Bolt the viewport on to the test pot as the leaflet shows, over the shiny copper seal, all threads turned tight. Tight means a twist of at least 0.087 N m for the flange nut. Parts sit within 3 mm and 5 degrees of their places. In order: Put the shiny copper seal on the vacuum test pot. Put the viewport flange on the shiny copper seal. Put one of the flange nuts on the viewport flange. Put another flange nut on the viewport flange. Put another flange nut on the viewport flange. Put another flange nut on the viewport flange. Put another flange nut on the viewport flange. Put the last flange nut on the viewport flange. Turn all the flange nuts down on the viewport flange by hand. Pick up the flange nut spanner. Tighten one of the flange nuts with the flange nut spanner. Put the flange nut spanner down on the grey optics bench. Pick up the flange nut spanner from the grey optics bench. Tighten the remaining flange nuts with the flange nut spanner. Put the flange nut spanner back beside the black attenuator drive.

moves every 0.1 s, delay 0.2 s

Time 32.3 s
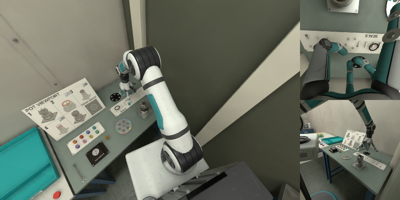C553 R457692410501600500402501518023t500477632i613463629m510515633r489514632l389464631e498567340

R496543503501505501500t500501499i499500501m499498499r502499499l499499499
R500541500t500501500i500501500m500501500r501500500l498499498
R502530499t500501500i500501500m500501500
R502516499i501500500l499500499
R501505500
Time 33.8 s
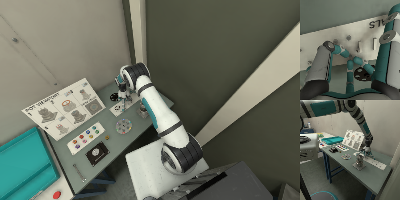C553 R449721413500600500407500537017t500483632i612464630m510514633r491513633l387464629e490590349

R501500500r499500500
hold
Rr499501501
hold
Rt500501501m499499501r500499501
Rt500504500m497496500r503497500
Rt500505500r503496500
Rt500505500m497496500r503496500
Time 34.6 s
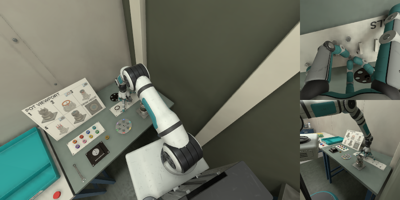C553 R449722414500600500407500537015t500484632i612464630m509513633r491512632l387464629e490591350

Rt500504500m497496500r503496500
Rt500499500m500501500r503496500
Rt500503498i500500499m498498498r502498498l501500501
Rt500504497i499500501m498498497l504501503
Ri498500502m497497498l504501504
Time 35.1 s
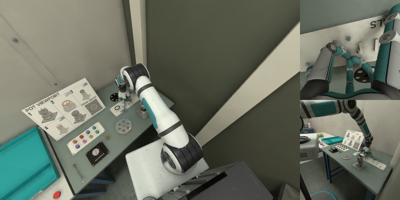C553 R449722414500600500407500537006t500488633i611464631m507509633r494508633l387464629e490591350

Ri499500501l504501504
Ri499500501l505502504
Rm498497498l502501501
hold
hold
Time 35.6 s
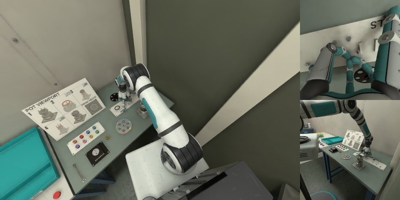C553 R449722414500600500407500537006t500489632i609465633m507509633r493508632l393465634e490591350

R501498498
R501495498
R502489499
R503483498i499501501r503498498l498499498
R510475493t500504497i498501502m497497497r503497497l497499498
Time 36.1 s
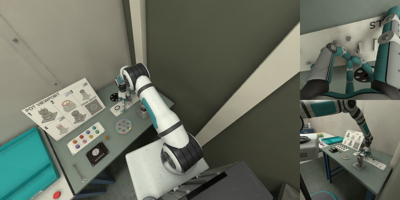C553 R449721413500600500407500537006t500490632i609465633m507509633r493508632l396466637e490590349

R517468487500499500500i498501502m497496497l498499498
R526466480t500505496i498501502m496496496r503496496l498499498
R533467475500498500500i498501502m496495496r504496496l499500499
R537467473t500506496i498500502l499500499
R537467473500498500500t500507495i498500502m496494495r505495495
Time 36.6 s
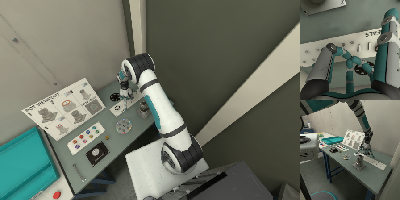C553 R458706406500600501407499536005t500490632i606466635m507509633r493508632l398467638e495575344

R536468472499498500500
R536468472499498499500t500508494i498501502m495494494r505494495l498499498
R536468473499498499500
R535472474499498500500t500508493i498501501m494493493r506494494l498499499
R529486478
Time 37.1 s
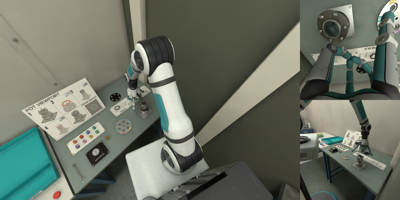C553 R477689392499600501405499532005t500490632i602467638m507509633r493508632l401468641e508553331

R521502485500499499500i497501502r506493493l498499499
R510513493i495502503
R504516497
R501510499
Ri496501502
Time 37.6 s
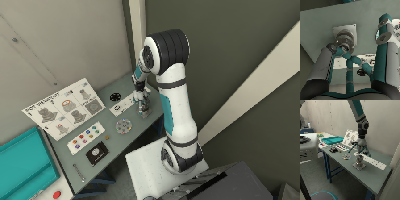C553 R487687383500600501405499530005t500490632i598469641m507509633r493508633l401467640e515546323

hold
Ri496501502l499500499
hold
R501501497i497501501
R501503495499500500500
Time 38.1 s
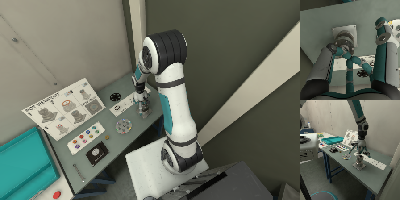C553 R487689383500600501405500530005t500490632i592470644m507509633r493508633l403468642e514547324

R501506493
R501509493
R501508495500501501500
R501506498500503501500
R501504500500508500500
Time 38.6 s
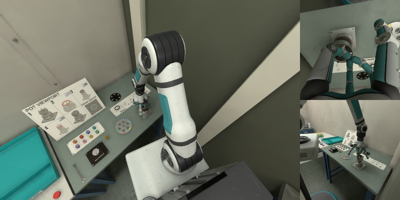C553 R487692380500600499405500530005t500490632i590471645m507509633r493508633l405469643e513547325

R501502500500513500500
R501500499500517500500
R501500499500518500500
R501500499500515500500
R501500499500510500500
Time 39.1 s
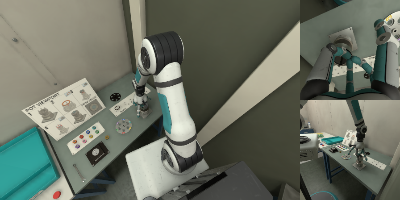C553 R487694380499600500414500551005t500490632i590471645m507509633r493508632l405469643e513548327

R501500500500505500500
hold
hold
R501498499
R501497500
R501494500500499500500
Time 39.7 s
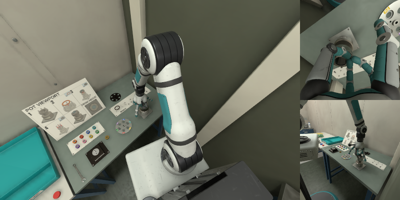C553 R487694380500600500421500561005t500490632i590471645m507509633r493508632l405469643e513548327

R501491501500496500500
R502489503501487500500
R502490506500480500500t500505497i499500501m495496496r505496497
R502491506500479501500t500497504i523492485m500502503r500503503l482494486
R501495503500488501500t500501503m497499502r503500503
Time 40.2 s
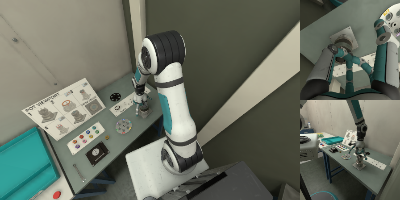C553 R487691381500600500416500554000t500494629i590471645m506506630r494505630l405469643e513547325

R501498501500496500500t500502502m496498502r504498503
Rt500502501m496497501
Rt500503497i499500500m496497496r504497496l500500499
Rt500503498i497501502m496498496r503498496l502501501
Rt500499499i499501501m498501497r501502497l501500500
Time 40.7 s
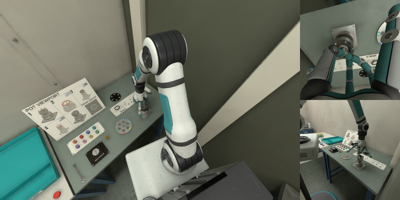C553 R487689383500600500407500536000t500493634i612463630m506506636r494505636l388463630e514547325

Rt500493500i502500498m502505498r498506499l498499499
Rt500490500i503499497m504507499r497508499
Rm503506499l498500499
Ri501499499
hold
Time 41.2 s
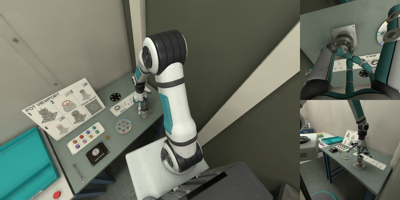C553 R487689383500600500407500536009t500488633i611464630m508510633r492509633l388463629e514547325

hold
Ri501500500
hold
R501498499
R501497499
R501494500
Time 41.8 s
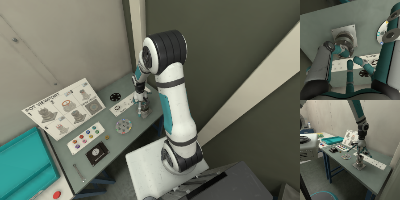C553 R487689383500600500407500536017t500484633i614463628m510513632r490513633l387464629e514547325

R501489500
R500485501
R496485506
R490490513
R482503523500499500500
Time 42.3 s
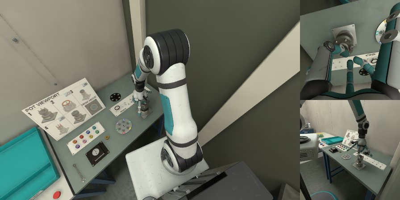C553 R487685383499600500407500536017t500484633i613463629m510513632r490513633l387464629e515545322

R476516531
R473523535500499500500
R472524536
R472524535501499500500
R473524534
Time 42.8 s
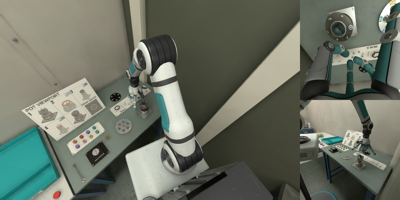C553 R476689397500600499406500535017t500484633i613463629m510513632r490513633l387464629e508554332

R474526533501499501500
R477529530
R484534521
R492535511
R497528504
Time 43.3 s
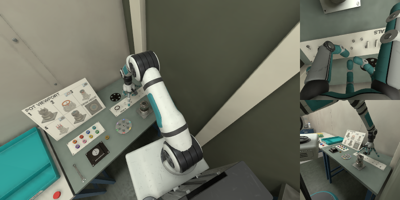C553 R461705417500600499406501533017t500484633i613463629m510513632r490513633l387464629e497580348

R500518501
R501508499
hold
hold
R501501498
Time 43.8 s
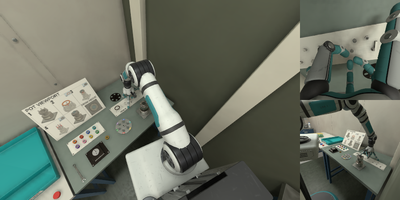C553 R459717419500600500406500533017t500484633i613463629m510513632r490513633l387464629e496587351

R501503497
R501506495
R501509495
R501510496
R501508498501500500500
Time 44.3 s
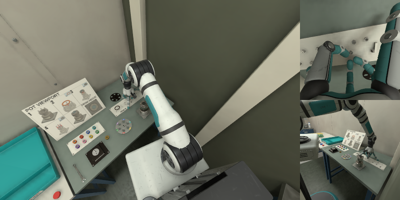C553 R459718418500600500406500533017t500484633i613463629m510513632r490513633l387464629e495587351

R501504500
R501502499
hold
hold
Rt500503500m498498500r502497500
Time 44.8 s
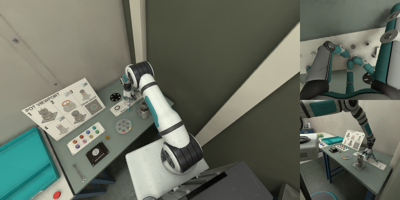C553 R459722417500600501406500533016t500484632i613463629m510513632r491513632l387464629e495589351

Rt500505500m497496500r503496500
hold
Rt500505500m497496500r503496500
Rt500500501m497496500r501498500
Rt500501499m499499499r501499499
Rt500503497i498501502m498498497r502498497l502500502
Ri497501503l503501503
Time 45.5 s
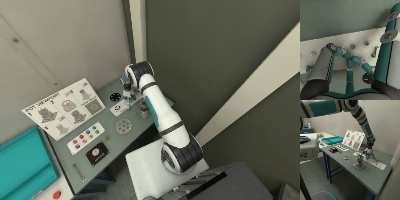C553 R458722417500600501406500533006t500489633i613463629m507509633r493509633l387464629e495589352

Rt500504498i496501504m498498498r503498498l504501503
Rl503501503
hold
Ri498501501l504501503
Rl502500501
R501499500i498501502
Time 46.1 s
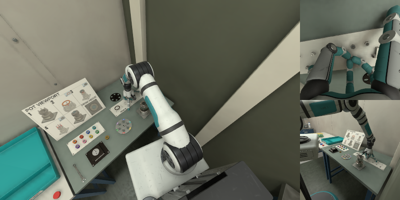C553 R459722417500600501406500533006t500490632i608465633m507509632r493509632l392465633e495589352

R501497500i497501503l503501503
R501491499
R502485499i499500500r503497498l504501503
R502475499i502499499m497497497l499500499
R501463499t500504497i500500499r504497497l499500499
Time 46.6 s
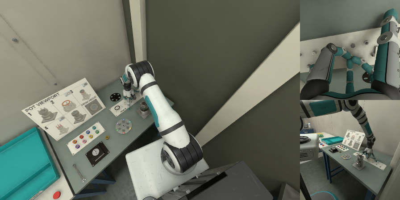C553 R459720417500600501406500533006t500490632i605466636m507509632r493509632l394465636e495588351

R502454499500499500500i496501503m496496497r504496497l502501501
R504450497499498500500t500505496i494502504m496496496r504496496l504501503
R512454492499495500500t500506496i494502504m495496496l505502504
R523462485500491500500t500506495i495502503m495495495r505495495l506502504
R534471478500487500500t500507495i495502503m494495495l504501502
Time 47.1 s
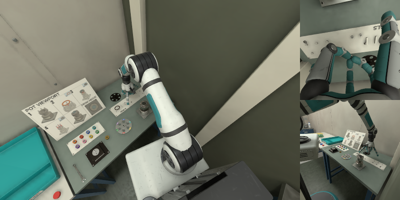C553 R460698416500600501405499531006t500490632i601467638m507509632r493509633l397467637e498575345

R540476473500484499500t500507494i496502503m494494494r506494494l503501502
R542479471499483499500t500508494i496501503l504501502
R542480471499483500500t500508493i496501502r506493493l505502503
R538488475499485500500t500509493i496501502m493493493
R530502481500488499500r507493493l505501502
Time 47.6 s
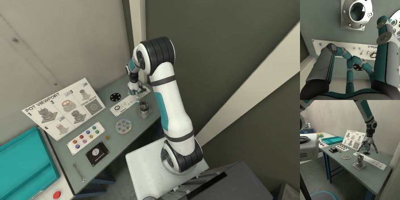C553 R479684403500600501400500504005t500490632i595469642m507509633r494509633l404469642e509555334

R519513488500493499500i497501501l504501502
R508517495499497500500
R502514498
hold
hold
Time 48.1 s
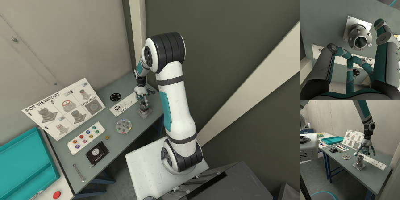C553 R489688396500600500401500488005t500490632i590471645m507509633r494509633l410470645e515550330

hold
hold
R502502497
R503504494
R504507493
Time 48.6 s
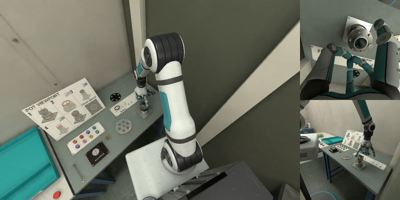C553 R489689395500600500401500489005t500490632i590471645m507509633r494509633l410471645e515551331

R504509494501501500500
R503509496
R502507498500502500500
R501504499500507500500
R501502499500513500500
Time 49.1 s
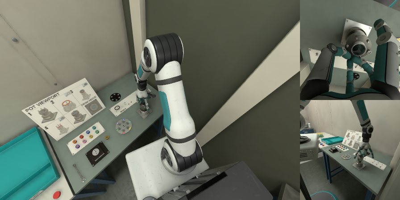C553 R491693393500600501401500490005t500490632i590471645m507509633r494509633l410471645e514552331

R501501499500517500500
R501501499500519500500i499500501m492494493r507493492l501501500
R501501499500516500500
R501501499500511500500
hold
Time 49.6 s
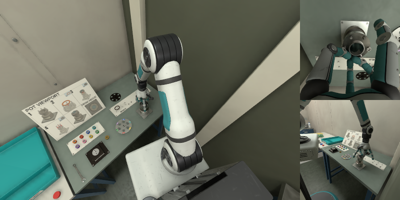C553 R491694393500600501401500517005t500491632i589471645m507509633r494509633l411471645e514552332

hold
hold
R501499499
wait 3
Rt500505496m495496496r505495495
R501500499t500501499m499499499r501499499
R501501499t500499500m500501500r500501500
Rm501501500r499501500
Rt500498500
Rm501502500r499502500
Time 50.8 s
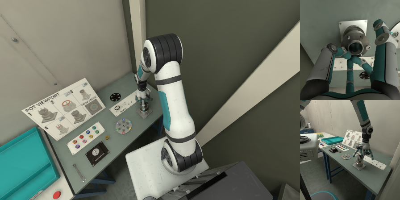C553 R491694392500600501403500523006t500490632i589471645m507509632r493509633l411471645e514552332

Rt500494500i502500499m502504500r497504500l498499499
Ri512496493m502503500r497505500l489496494
Ri515495491m501502500r498503500l484495491
Ri516495490r499501500l487496492
Ri513496490r500499500l489496492
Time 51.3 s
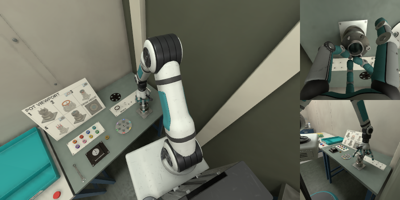C553 R491694392500600500403500523017t500484632i598468640m510513633r490514633l402468640e514552332

Ri509497493l491497493
Ri506498495l493497494
R501497500
R501495500500501500500l498499498
R500492500
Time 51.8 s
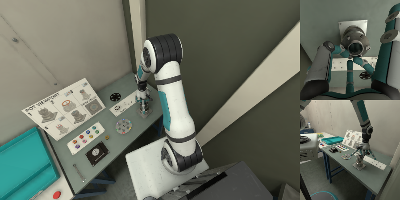C553 R491694392500600500403500523017t500484632i612464630m510513632r490513633l389464631e514552332

R495491503500504500500
R485493510500511501500
R475498517500518501500
R465502523500525500500
R460505526500528500500
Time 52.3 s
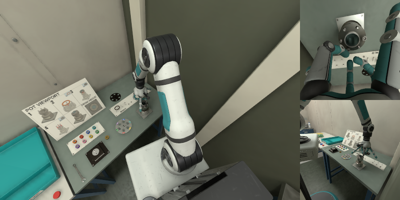C553 R486691396500600500406500535017t500484632i613463629m510513632r490513633l387463629e513552332

R460507526500528500500
R465512523501525500500
R476523516501518501500
R487535509501511501500
R495542504
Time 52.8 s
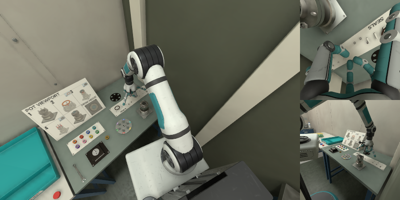C553 R466696409501600500434501575017t500484632i613463629m510513632r490513633l387463629e502565340

R500541501
R502530500
R502517499
R502506499
R501501499
